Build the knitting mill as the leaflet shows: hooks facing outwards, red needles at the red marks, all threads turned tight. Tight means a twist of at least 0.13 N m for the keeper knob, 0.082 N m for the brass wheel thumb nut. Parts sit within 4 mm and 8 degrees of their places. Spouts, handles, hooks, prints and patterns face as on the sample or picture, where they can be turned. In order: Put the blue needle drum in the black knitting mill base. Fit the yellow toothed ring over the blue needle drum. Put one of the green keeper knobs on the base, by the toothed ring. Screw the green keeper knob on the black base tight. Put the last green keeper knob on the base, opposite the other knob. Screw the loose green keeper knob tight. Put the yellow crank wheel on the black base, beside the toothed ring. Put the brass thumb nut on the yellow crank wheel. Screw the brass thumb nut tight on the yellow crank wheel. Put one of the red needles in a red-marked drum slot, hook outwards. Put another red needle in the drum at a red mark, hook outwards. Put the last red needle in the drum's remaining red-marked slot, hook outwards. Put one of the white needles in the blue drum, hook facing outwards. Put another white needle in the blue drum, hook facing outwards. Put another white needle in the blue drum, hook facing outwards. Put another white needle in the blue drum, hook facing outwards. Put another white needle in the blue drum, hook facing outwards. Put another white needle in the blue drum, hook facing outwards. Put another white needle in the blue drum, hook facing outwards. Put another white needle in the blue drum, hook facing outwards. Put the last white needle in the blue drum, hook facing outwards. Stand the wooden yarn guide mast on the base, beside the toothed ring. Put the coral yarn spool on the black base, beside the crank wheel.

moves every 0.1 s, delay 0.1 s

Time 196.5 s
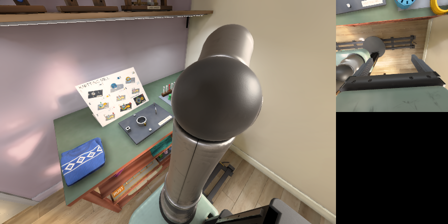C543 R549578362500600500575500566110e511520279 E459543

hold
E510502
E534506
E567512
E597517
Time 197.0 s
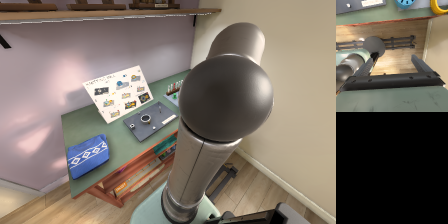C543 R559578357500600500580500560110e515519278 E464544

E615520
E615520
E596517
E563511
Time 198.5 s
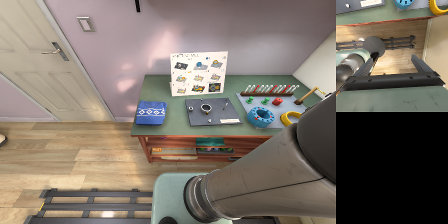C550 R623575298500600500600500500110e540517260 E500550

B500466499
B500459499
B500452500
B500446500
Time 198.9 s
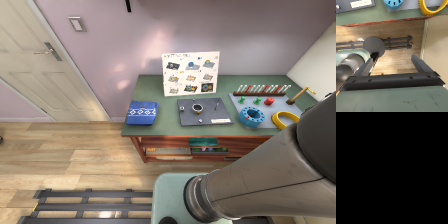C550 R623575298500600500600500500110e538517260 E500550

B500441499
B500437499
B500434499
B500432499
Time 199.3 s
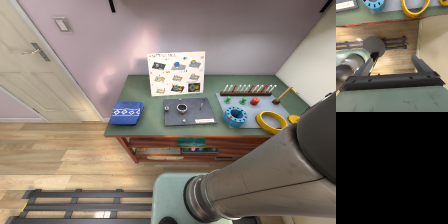C550 R623576298500600500600500500110e537517260 E500550

B500431499
B500431499
B500431500
B501433500
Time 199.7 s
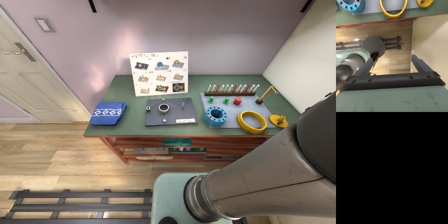C550 R623576298500600500600500500110e537517260 E500550

B501436499
B500440499
B500444499
B500450499
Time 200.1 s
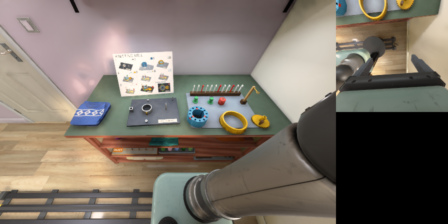C550 R623576298500600500600500500110e537517260 E500550

B500456500
B500463500
B500470500
B501478500
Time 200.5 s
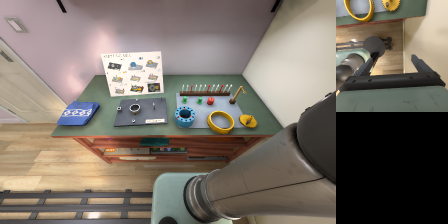C550 R623576298500600500600500500110e539517260 E500550

B501486500
B499494499
hold
hold
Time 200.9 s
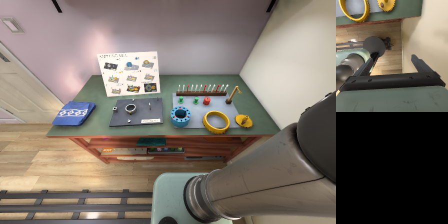C550 R623576298500600500600500500110e541517260 E500550

hold
hold
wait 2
R500497500e500497500
R500490500e500490500
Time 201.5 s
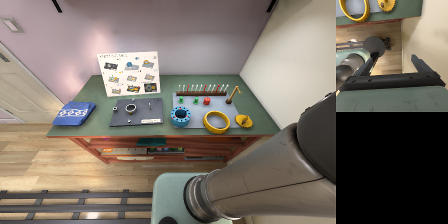C550 R623576298500600500600500500110e541517260 E500550

R500483500e500483500
R500478500e500480500
R500475500e500480500
R500477500e500480500
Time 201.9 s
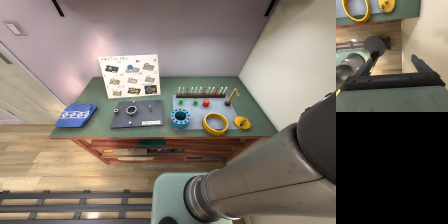C550 R623575298500600500600500500110e541517260 E500550

R500480500e500480500
R500480500e500480500
R500480500e500480500
R500481500e500480500
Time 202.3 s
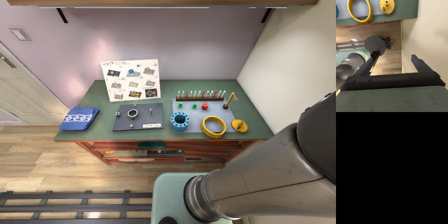C550 R623574298500600500600500500110e541517260 E500550

R500481500e500480500
R500480500e500480500
R500481500e500480500
R500485500e500480500
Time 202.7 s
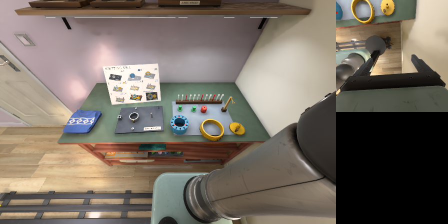C550 R623574298500600500600500500110e541517260 E500550

R500492500e500485500
hold
hold
R500499500
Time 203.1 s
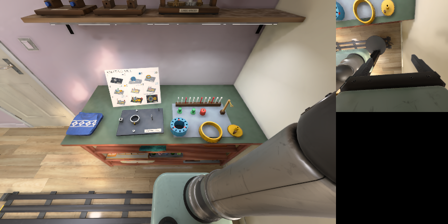C550 R623576298500600500600500500110e541517260 E500550

hold
hold
R491504504500498500500
R480510509500495500491
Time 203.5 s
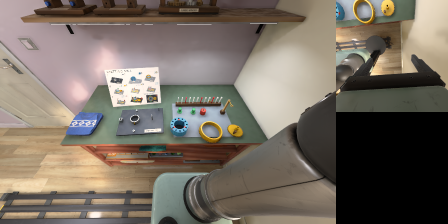C550 R623576298500600500600500500110e541517260 E500550

R467516516500491500500
R458521520500488500493
R453524522500487500500
R451524523500486500494
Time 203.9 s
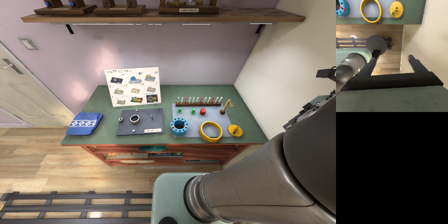C550 R609582304500600500599500513095e533517256 E500550

R451524523500486500500
R450525523500487500493
R450525523500487501500
R451525523500486501494
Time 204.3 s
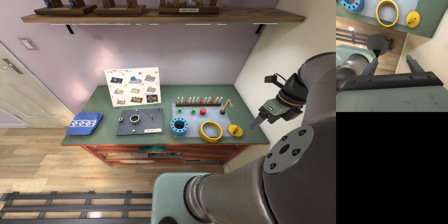C550 R588594314501600500594499533082e526518250 E500550

R451525523501486501500
R451525523501487500494
R451524523500487500500
R451524523500486501493
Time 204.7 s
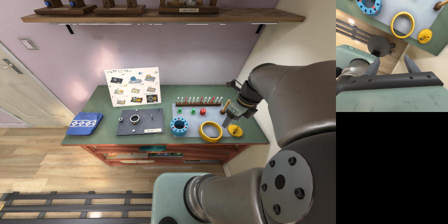C550 R566605324501600500586499552070e526518248 E500550

R451525523500486501500
R451525523500487501494
R451525524501487501500
R451525524501486500494
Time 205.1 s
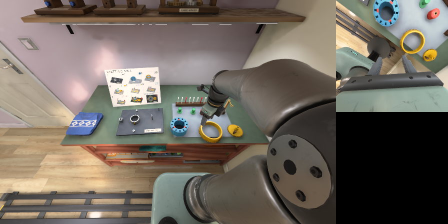C550 R544616334500600499573500569057e530517255 E500550

R451525524500486500500
R453527523500488501495
R460532520501490501500
R468536516501491500500e512509547
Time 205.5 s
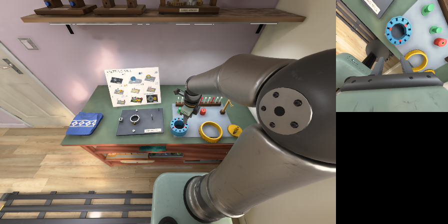C550 R522628344500600499558500582046e535518271 E500550

R478539511500494500500
R487539507500496501500
R494533503
R499525501
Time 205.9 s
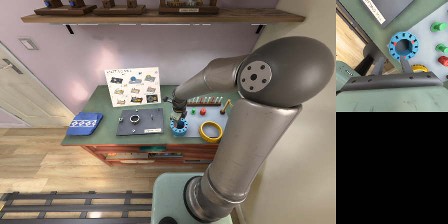C550 R512644349500600499549500587046e539523291 E500550

R500513500
hold
hold
hold
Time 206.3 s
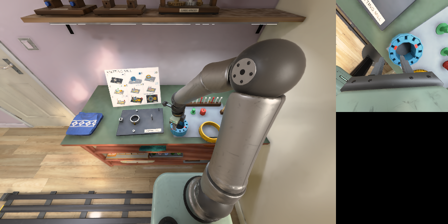C550 R511651350500600500548500588046e540525297 E500550

R506500509
R512501519
R517502529
R519501534
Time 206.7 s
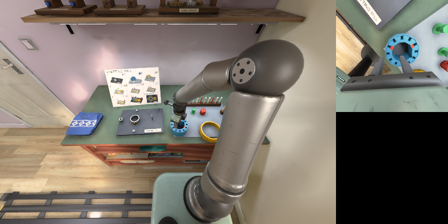C550 R514651354500600500549500587046e541526299 E500550

R521502536
R520505533
R513514522
R506523510
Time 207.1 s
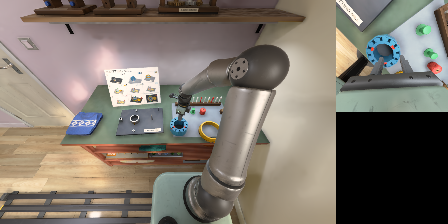C550 R522653369500600499549501587046e546531308 E500550

R501527503
R500527500
R500524500
R500520500
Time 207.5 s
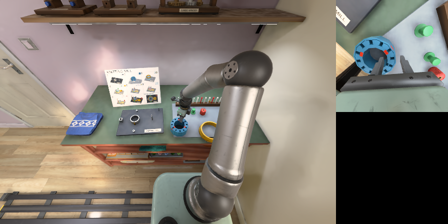C550 R524664371500600499549501587046e547537316 E500550

R500512500
hold
hold
R500499500500500500473
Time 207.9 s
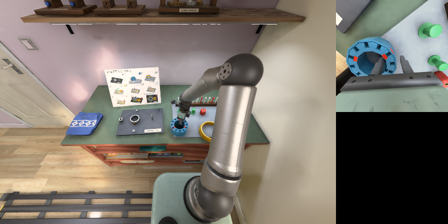C550 R524669371500600500549500587046e546540319 E500550

hold
R500500500
hold
hold
R500500500500500500492
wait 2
R500490500
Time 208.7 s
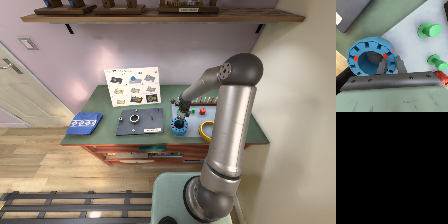C550 R524669371500600500548500587025e546540319 E500550

R498478500500501500500
R492463499500506500500
R483455499500512500500
R472460498500519500500
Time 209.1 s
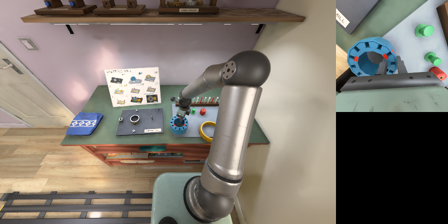C550 R522660371500600500552500585025e545535314 E500550

R463471498499525501500
R459483498499528501500
R459491498500529500500
R458496498500529500500
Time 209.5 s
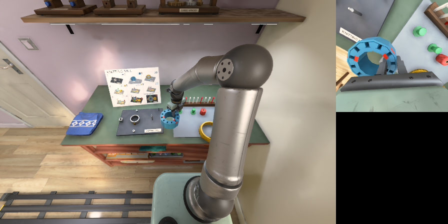C550 R508647370500600500579500562025e536530307 E500550

R458497498499529501500
R459498497499529501500
R459497498500529501500
R459497498500529501500e479506503
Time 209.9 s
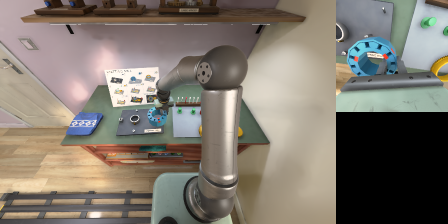C550 R489646369501600500598499522025e525532308 E500550

R459497497500529501500e479507504
R459497498500529501500
R458497498500529501500
R458497498500529501500
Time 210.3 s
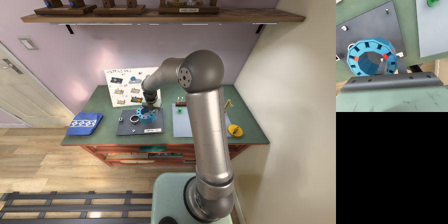C550 R471645368501600500597499477025e515534309 E500550

R459497497500529501500
R459499498501529501500
R460504498501528500500
R466516498501524500500
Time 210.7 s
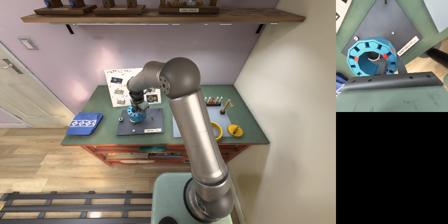C550 R453645367501600500578499437025e503539309 E500550

R474526499500519501500
R485526500500511501500
R495521500
R499510499501500501500
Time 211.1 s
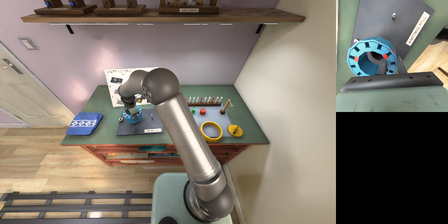C550 R441655367501600499556498417025e493546312 E500550

hold
hold
hold
R501502501502500501500
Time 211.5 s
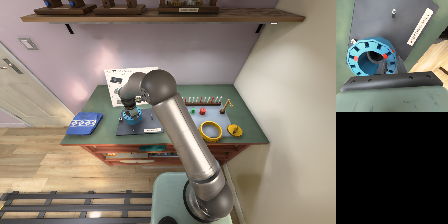C550 R441658367501600499556499417025e492547313 E500550

R502506501502501502500
R501511501
R500515501
R500517500
